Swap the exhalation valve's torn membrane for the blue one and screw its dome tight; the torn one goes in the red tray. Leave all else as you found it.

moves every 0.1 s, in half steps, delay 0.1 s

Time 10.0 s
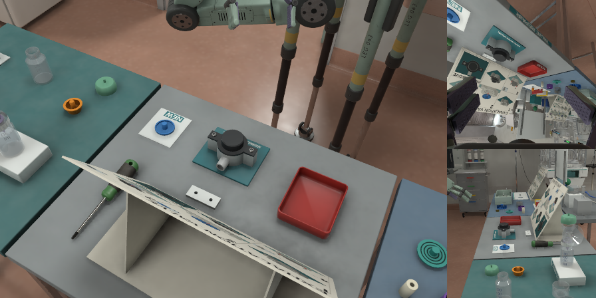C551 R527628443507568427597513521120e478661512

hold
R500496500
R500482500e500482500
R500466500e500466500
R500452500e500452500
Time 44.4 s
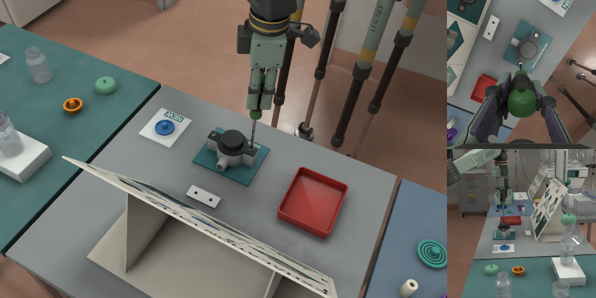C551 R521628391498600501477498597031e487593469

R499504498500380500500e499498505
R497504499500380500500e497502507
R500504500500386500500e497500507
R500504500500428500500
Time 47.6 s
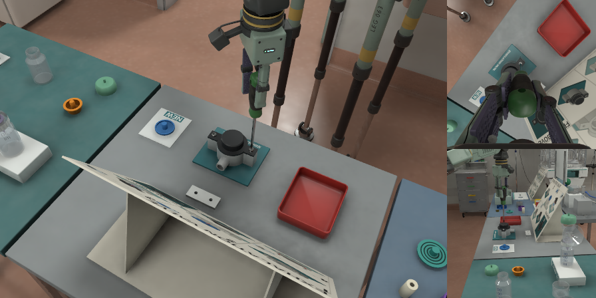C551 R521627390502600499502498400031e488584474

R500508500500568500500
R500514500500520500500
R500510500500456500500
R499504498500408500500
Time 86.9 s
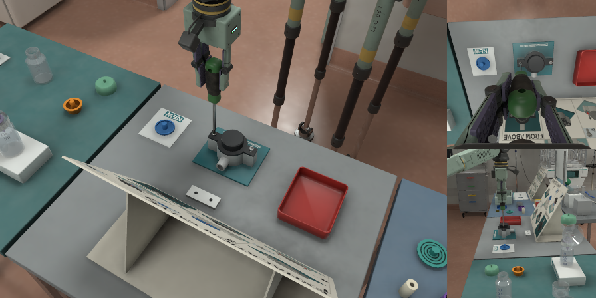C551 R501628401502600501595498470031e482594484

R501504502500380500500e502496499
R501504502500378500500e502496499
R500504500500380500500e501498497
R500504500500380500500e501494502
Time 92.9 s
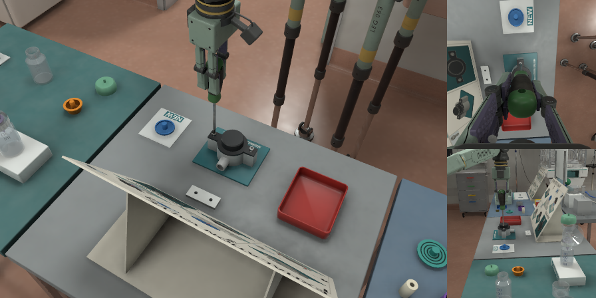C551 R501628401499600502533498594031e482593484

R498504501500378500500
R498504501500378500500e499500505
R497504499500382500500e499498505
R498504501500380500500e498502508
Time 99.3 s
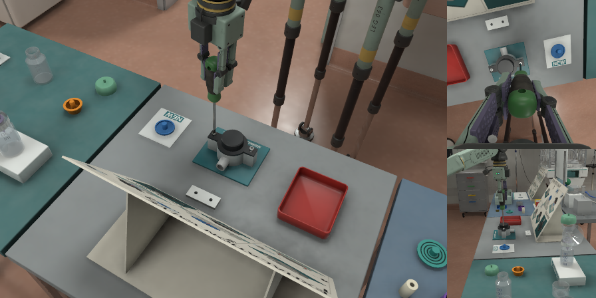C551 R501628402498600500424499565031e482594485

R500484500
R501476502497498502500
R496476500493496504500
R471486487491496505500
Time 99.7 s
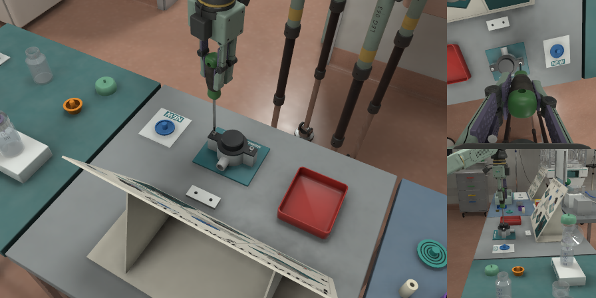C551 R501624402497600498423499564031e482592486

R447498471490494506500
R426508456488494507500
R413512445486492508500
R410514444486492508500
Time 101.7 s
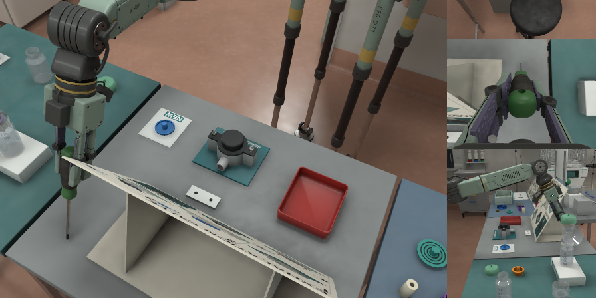C551 R439645359479590462412500547031e483611465

R524546547510500494500
R528558553514502492500
R530568554515500491500
R526576547512500493500
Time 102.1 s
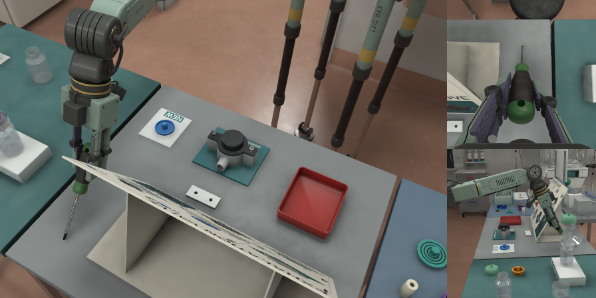C551 R444655369482593468412500548031e479615475

R521574539510500494500
R515566528
R511556519
R507546512503500498500
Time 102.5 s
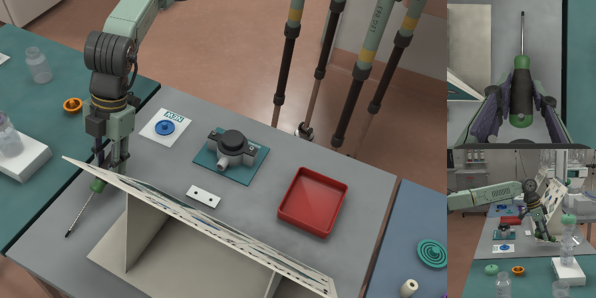C551 R448670376485595473412500548031e478621481

R505532509503500498515
R503520505
hold
hold
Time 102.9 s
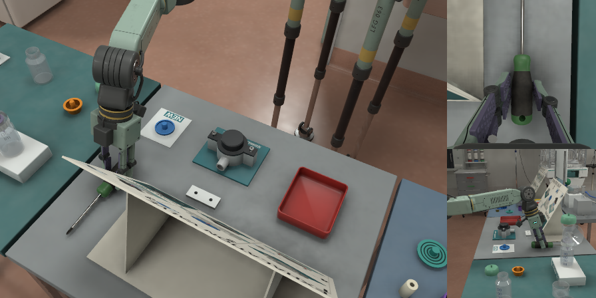C551 R449676378486596474412500548040e477623482

hold
hold
hold
hold
R502486503
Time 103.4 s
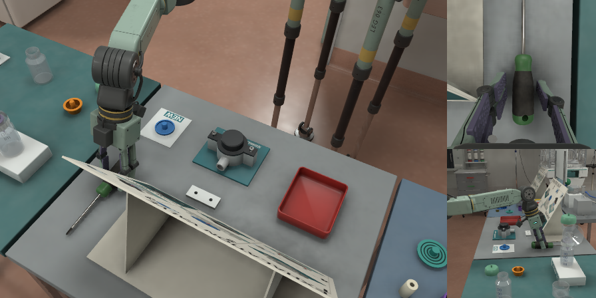C551 R449676378486596474412500548046e477623481

R504472507
R509450515499504498500e498484515
R515436524500510496500
R523430538501532490500
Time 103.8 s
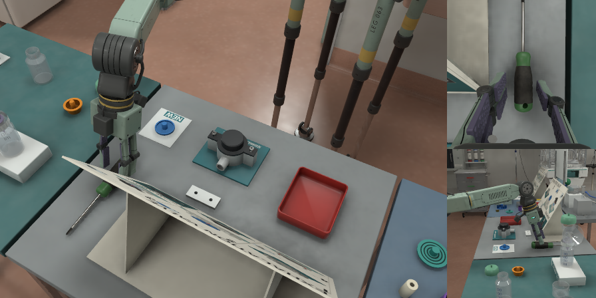C551 R451666381486596474414501551046e477620485

R539434544503556482519
R562456537505566478500
R587480527505568478500
R600494519506568480500
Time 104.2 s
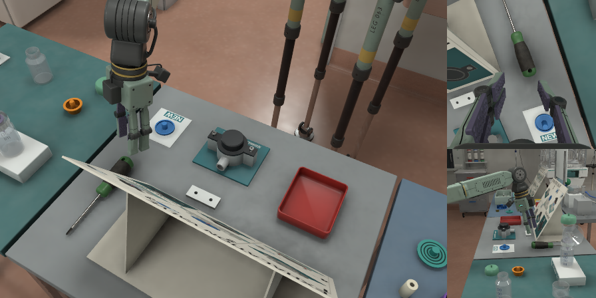C551 R461656388489598481440509579054e477614488

R603496515506566482500
R604498514507566484500e502494485
R605498516509566483500
R607500515510566485500
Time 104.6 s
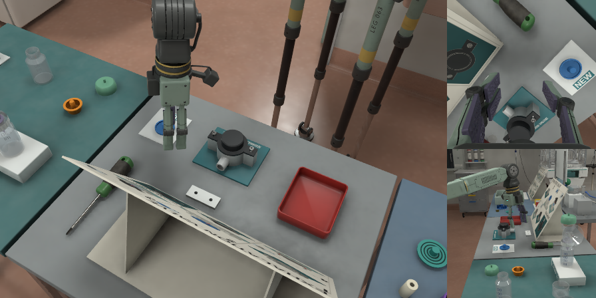C551 R485655392494599490492509599065e477611486

R604498514509566488500
R597498514510562489500
R583498510508552490500
R563500508508540493500
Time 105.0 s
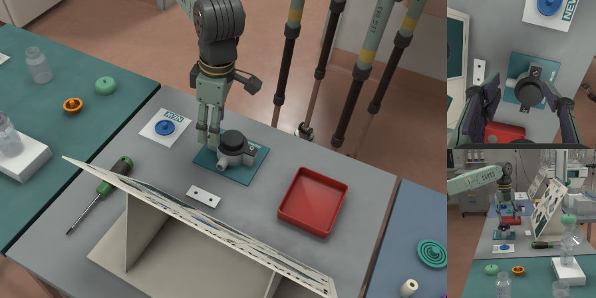C551 R505655395498600498536503593065e479608481

R541500506505526497500
R523500503
R507500500501504497500
hold
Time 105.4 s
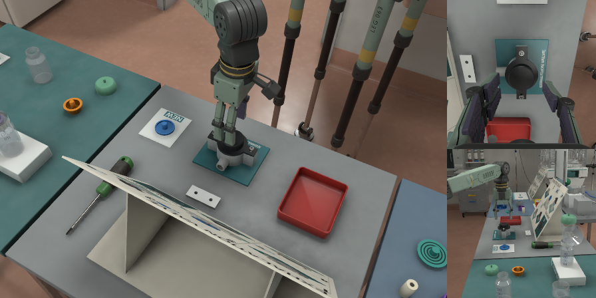C551 R511655396500600500547500588065e479607479

hold
R500512500
R500524500
R500534500
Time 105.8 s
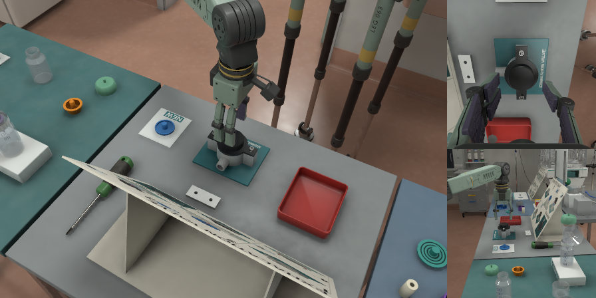C551 R511657396500600500547500588065e479608479

R500536500
R500534500
R500528500
R500516500
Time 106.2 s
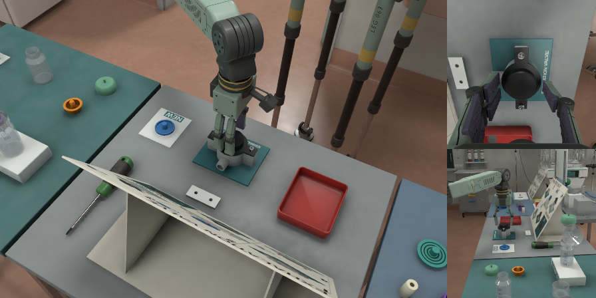C551 R511664396500600500547500588065e479611480

hold
hold
R500500500500498500477
hold
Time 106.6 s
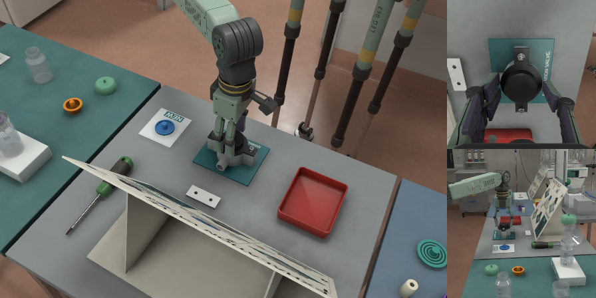C551 R511665396500600500547500588065e479612480

hold
hold
hold
hold
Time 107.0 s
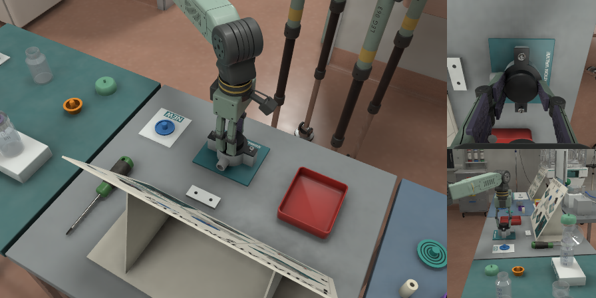C551 R511665396500600500546500589049e479612480

hold
hold
R500500500500500500490
hold
hold
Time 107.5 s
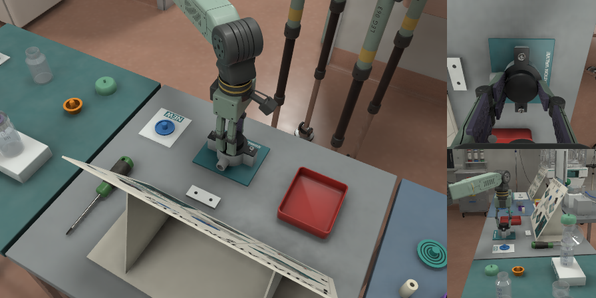C551 R511665396500600500546500589048e479612480

hold
hold
R500492500
R500486500
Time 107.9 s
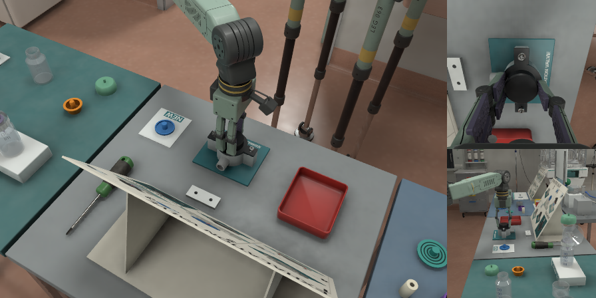C551 R511665396500600500546500589048e479611480

R500484500
R500486500
R500490500
hold
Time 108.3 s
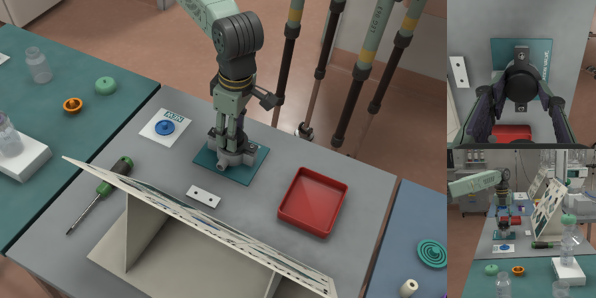C551 R511662396500600500546500589048e479610480

hold
hold
R500486500
R503474498
R518466499
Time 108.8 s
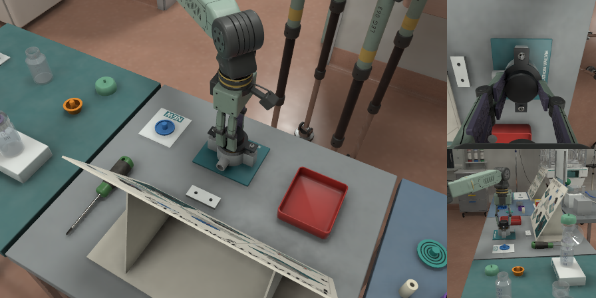C551 R511661396500600500546500589048e479610480

R537468499
R563480497
R588494496
R598500497
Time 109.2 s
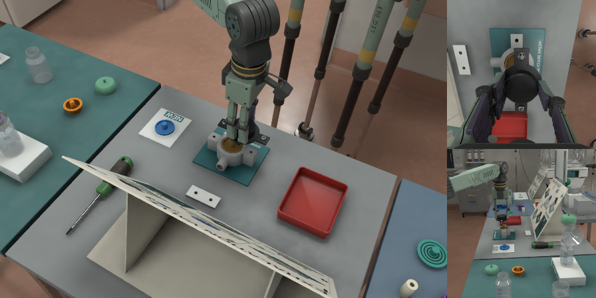C551 R521655395500600500546500589048e481605474

R601504497e519498446
R594516497
R586532495
R564548498
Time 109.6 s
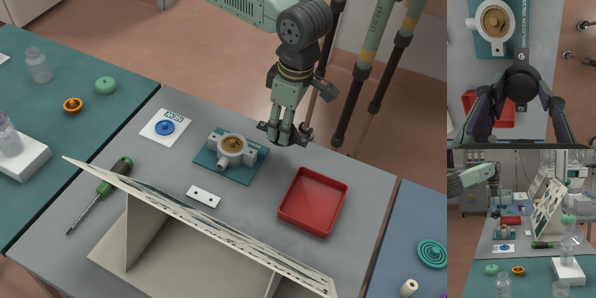C551 R542657395500600500546500589048e486605463

R544556499
R525548499
R516532500
R507514500
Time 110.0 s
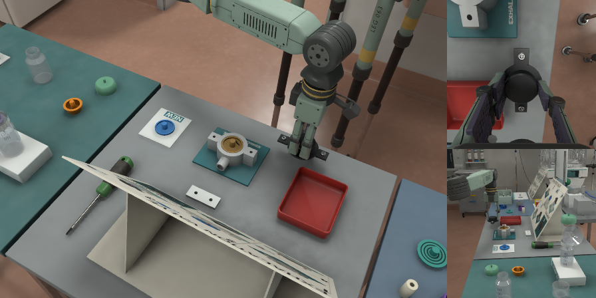C551 R551667394500600500546500589048e487609458

R503504501
hold
hold
R499514498
R499528498
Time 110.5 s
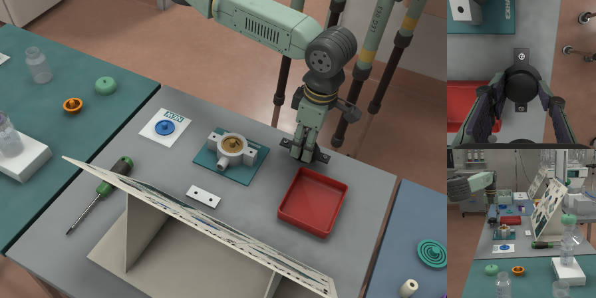C551 R551669394500600500546500589048e487610458

R500534500
R500530500500500500515
R500518500500500500514
hold
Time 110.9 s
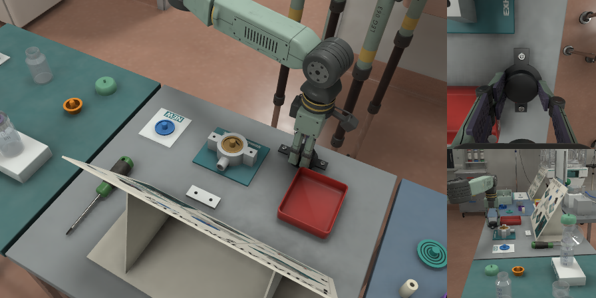C551 R551675394500600500546500589052e487613457

hold
hold
hold
R500486500
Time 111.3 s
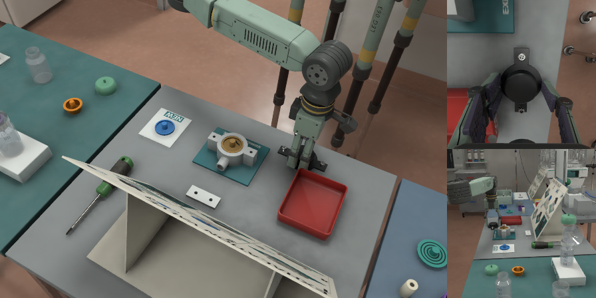C551 R551676394500600500546500589062e487613457

R500470500
R497452499
R491442501500500500468
R475438501
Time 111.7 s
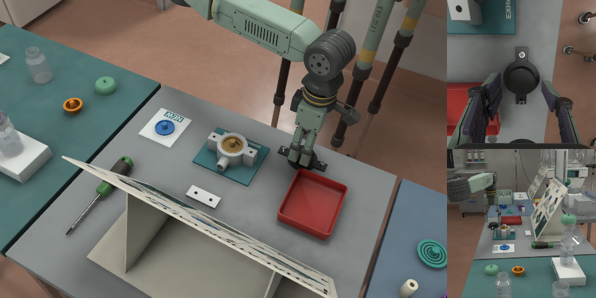C551 R550666394500600500546500589062e487608458

R457446503
R432466504
R409482504500502500500
R400494505
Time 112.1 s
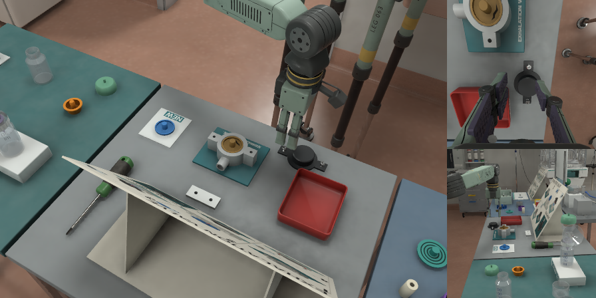C551 R537658395500600500547500588034e484605467

R394498503
R404502504
R416502504
R438500502
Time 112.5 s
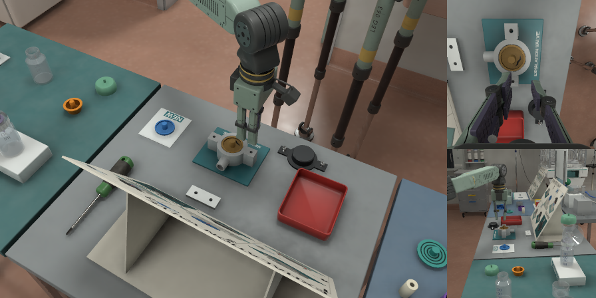C551 R517658396501600500547500588030e480607478

R459500502
R481500500
hold
hold
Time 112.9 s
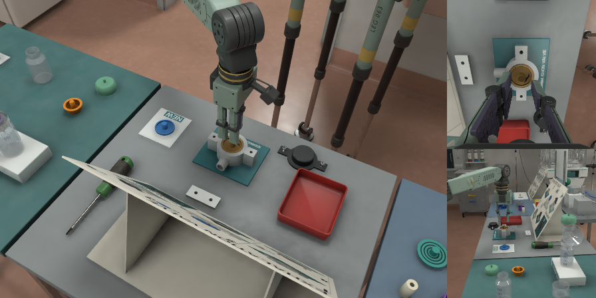C551 R511658396500600500547500588030e479608480

hold
R500510500
R500520500
R500530500e497520499
R501532502e497522499
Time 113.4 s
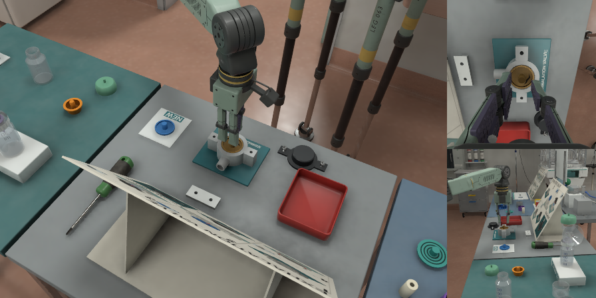C551 R511661396500600500547500588030e479610480

R501530502e497520502
R500522500
R500514500
hold
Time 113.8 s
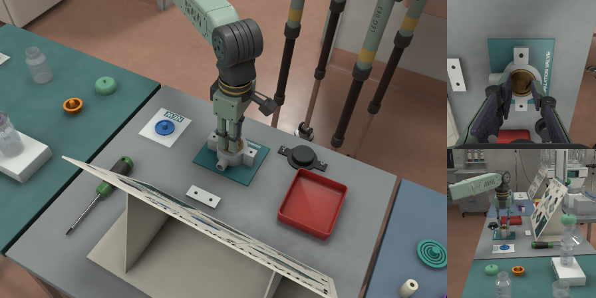C551 R511667396500600500547500588030e478613480

hold
R500498500498500501478
hold
R500500500500500500500
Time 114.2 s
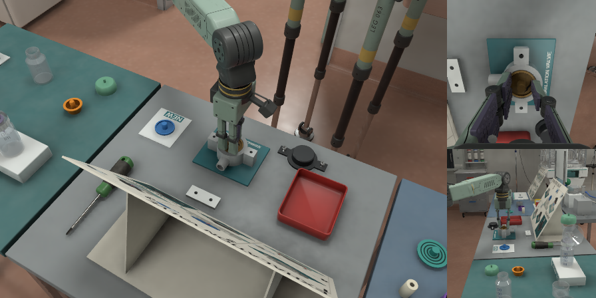C551 R511667396500600500547500588028e478613480

hold
hold
hold
hold
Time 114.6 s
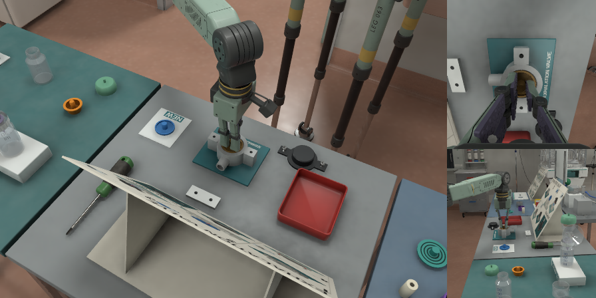C551 R511667396500600500547500588012e478613480

R500500500500500500495
hold
hold
hold
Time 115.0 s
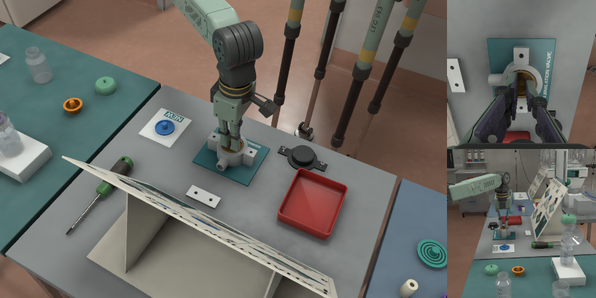C551 R511667396500600500547500588011e478613480

hold
R500486500
R503472498
R518464487496500500500
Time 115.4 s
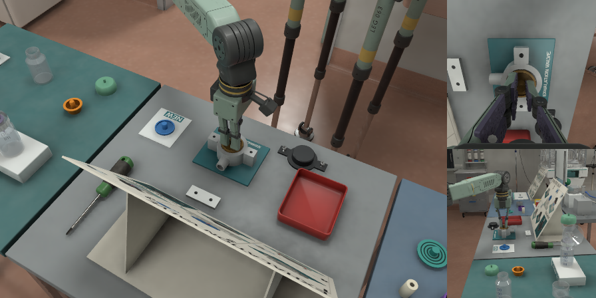C551 R511664396500600500547500588011e479611480

R535466472491500501500
R559478455487500501500
R577494442482500501500
R588500433479500504500
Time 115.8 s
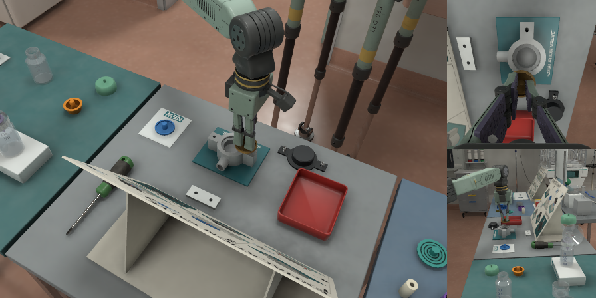C551 R523659387499600491547509588011e481609472

R585500432478500502500
R586500434478500502500
R584504435478500502500
R577514442479500501500e527514444
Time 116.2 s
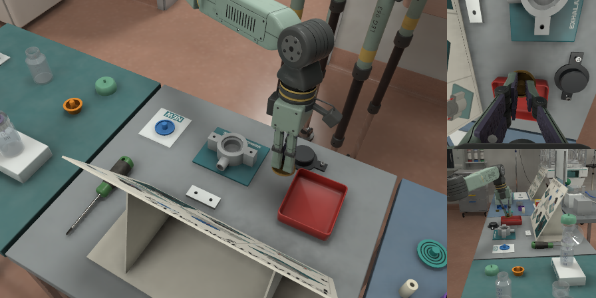C551 R541659373497597475547523585011e487608458

R565522449482500501500
R545526463487498501500
R529520478491500501500
R513510490
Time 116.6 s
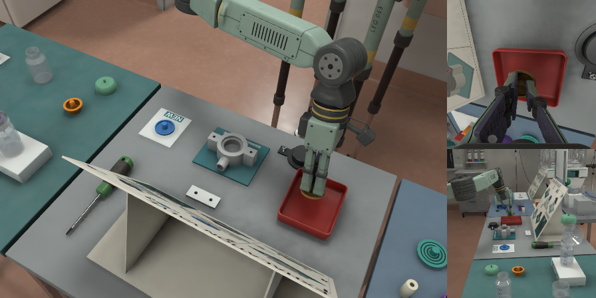C551 R551663365496594467546531583011e491610451

R505504497
hold
hold
R498510501
R498518501
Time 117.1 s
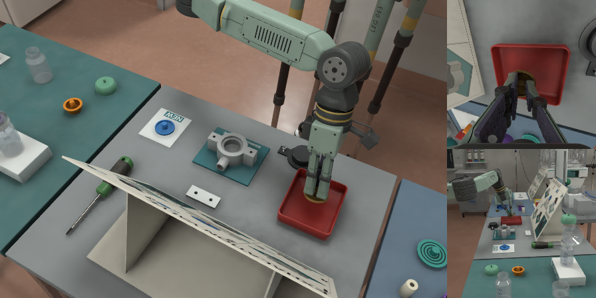C551 R553664364496594466547532582011e492611450

R500528500
R500534500
R500530500
R500522500500498500518
